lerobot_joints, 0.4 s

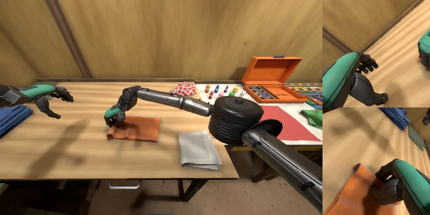R joints 89 -4 -91 60 99 -49 -30, 504 219 839, 1 3 -100, 5 100 3, 6, tips 17 42 121, 20 63 125, 4 63 124, -13 61 122, -28 62 109. L joints 32 118 -32 124 84 -22 30, 486 391 979, 24 -2 -97, -97 10 -24, 65, tips 15 -7 124, 21 -87 125, 4 -87 125, -13 -88 122, -28 -89 109. Torso joints 207. Base. Head 0 32. Camera 164 0 1262, 75 0 -66, 0 -100 0
{"right_j1.pos": 88.9, "right_j2.pos": -3.8, "right_j3.pos": -90.7, "right_j4.pos": 59.8, "right_j5.pos": 98.7, "right_j6.pos": -49.4, "right_j7.pos": -30.4, "right_grip.pos": 6, "right_thumb_x.pos": 16.6, "right_thumb_y.pos": 42.2, "right_thumb_z.pos": 120.7, "right_index_x.pos": 20.4, "right_index_y.pos": 63.1, "right_index_z.pos": 124.6, "right_middle_x.pos": 3.8, "right_middle_y.pos": 63.3, "right_middle_z.pos": 123.7, "right_ring_x.pos": -12.8, "right_ring_y.pos": 60.9, "right_ring_z.pos": 121.6, "right_little_x.pos": -27.6, "right_little_y.pos": 62.3, "right_little_z.pos": 109.4, "left_j1.pos": 32.2, "left_j2.pos": 118.2, "left_j3.pos": -32.4, "left_j4.pos": 123.7, "left_j5.pos": 83.8, "left_j6.pos": -21.9, "left_j7.pos": 30.5, "left_grip.pos": 67, "left_thumb_x.pos": 14.9, "left_thumb_y.pos": -7.0, "left_thumb_z.pos": 124.4, "left_index_x.pos": 21.2, "left_index_y.pos": -86.6, "left_index_z.pos": 125.2, "left_middle_x.pos": 4.0, "left_middle_y.pos": -87.0, "left_middle_z.pos": 125.2, "left_ring_x.pos": -12.7, "left_ring_y.pos": -87.9, "left_ring_z.pos": 121.5, "left_little_x.pos": -27.9, "left_little_y.pos": -89.2, "left_little_z.pos": 109.2, "t1.pos": 206.6, "forward.pos": 0.0, "left.pos": 0.0, "turn_left.pos": 0.0, "pan.pos": 0.1, "tilt.pos": 31.6}

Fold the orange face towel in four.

{"right_j1.pos": 88.8, "right_j2.pos": -2.9, "right_j3.pos": -90.8, "right_j4.pos": 60.7, "right_j5.pos": 98.5, "right_j6.pos": -49.6, "right_j7.pos": -30.4, "right_grip.pos": 0, "right_thumb_x.pos": 18.8, "right_thumb_y.pos": 64.4, "right_thumb_z.pos": 109.8, "right_index_x.pos": 19.9, "right_index_y.pos": 44.0, "right_index_z.pos": 118.7, "right_middle_x.pos": 4.0, "right_middle_y.pos": 55.1, "right_middle_z.pos": 121.9, "right_ring_x.pos": -12.8, "right_ring_y.pos": 57.3, "right_ring_z.pos": 121.7, "right_little_x.pos": -27.6, "right_little_y.pos": 59.4, "right_little_z.pos": 109.4, "left_j1.pos": 32.1, "left_j2.pos": 118.2, "left_j3.pos": -32.2, "left_j4.pos": 123.7, "left_j5.pos": 83.8, "left_j6.pos": -22.0, "left_j7.pos": 30.5, "left_grip.pos": 68, "left_thumb_x.pos": 15.0, "left_thumb_y.pos": -6.7, "left_thumb_z.pos": 124.4, "left_index_x.pos": 20.4, "left_index_y.pos": -86.7, "left_index_z.pos": 125.2, "left_middle_x.pos": 3.9, "left_middle_y.pos": -87.1, "left_middle_z.pos": 125.2, "left_ring_x.pos": -12.7, "left_ring_y.pos": -87.7, "left_ring_z.pos": 121.5, "left_little_x.pos": -27.8, "left_little_y.pos": -89.3, "left_little_z.pos": 109.5, "t1.pos": 206.4, "forward.pos": 0.1, "left.pos": -0.2, "turn_left.pos": 0.0, "pan.pos": 0.0, "tilt.pos": 31.7}
